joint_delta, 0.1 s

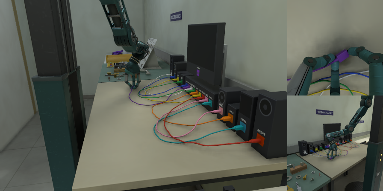R joints -71 29 52 28 -105 42, 163 415 867, 0 11 -99, 87 48 5, 24, tips 0 -10 152, 37 21 152, -7 4 153. Torso joints 824. Base. Camera 223 -851 1210, 0 95 -30, 100 -1 -3

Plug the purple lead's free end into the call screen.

R513425626514518472499t500500500i500500500m500500500 B500500500
